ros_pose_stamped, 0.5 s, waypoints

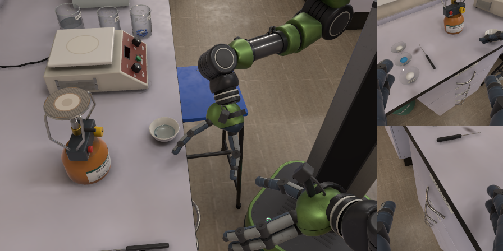R 504 -235 48, 75 10 -65, 33 -91 24, 126, tips 0 -75 146, 12 74 147, -12 74 147. L 620 -56 187, 29 -80 -53, -96 -21 -21, 126, tips 0 75 145, 12 -74 147, -12 -74 147. Camera 919 51 724, -52 -42 -74, -64 77 1
right_pose: {position: {x: 0.5035, y: -0.2345, z: 0.0478}, orientation: {x: 0.886, y: 0.203, z: 0.415, w: 0.041}}
right_gripper: {position: 0.1261}
right_thumb: {thumb_x: 0.0000, thumb_y: -0.0748, thumb_z: 0.1456}
right_index: {index_x: 0.0115, index_y: 0.0736, index_z: 0.1467}
right_middle: {middle_x: -0.0115, middle_y: 0.0736, middle_z: 0.1467}
left_pose: {position: {x: 0.6202, y: -0.0560, z: 0.1866}, orientation: {x: 0.650, y: -0.585, z: 0.429, w: 0.228}}
left_gripper: {position: 0.1261}
left_thumb: {thumb_x: 0.0000, thumb_y: 0.0752, thumb_z: 0.1454}
left_index: {index_x: 0.0115, index_y: -0.0741, index_z: 0.1465}
left_middle: {middle_x: -0.0115, middle_y: -0.0741, middle_z: 0.1465}

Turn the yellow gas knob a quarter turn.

right_pose: {position: {x: 0.5040, y: -0.2344, z: 0.0480}, orientation: {x: 0.885, y: 0.203, z: 0.417, w: 0.041}}
left_pose: {position: {x: 0.6203, y: -0.0560, z: 0.1174}, orientation: {x: 0.649, y: -0.585, z: 0.430, w: 0.228}}
